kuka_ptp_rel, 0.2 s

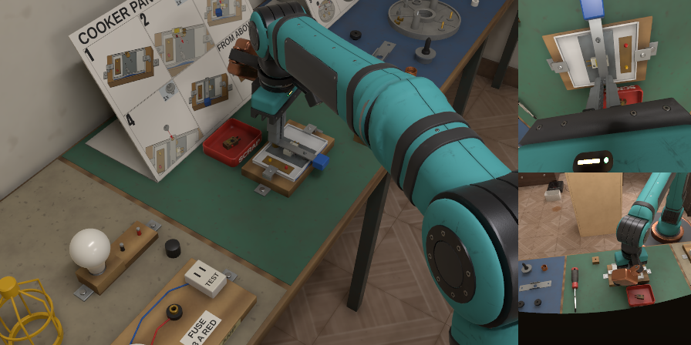R joints 57 19 86 0 75 -41, 491 -656 55, 1 1 -100, 28 96 1, 7. Camera 335 143 788, 16 -68 -72, -97 -23 0

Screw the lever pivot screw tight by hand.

PTP_REL {A1 -0.02, A2 0.01, A3 -0.01, A4 -0.08, A5 0.00, A6 23.51}
GRIP(0.0)
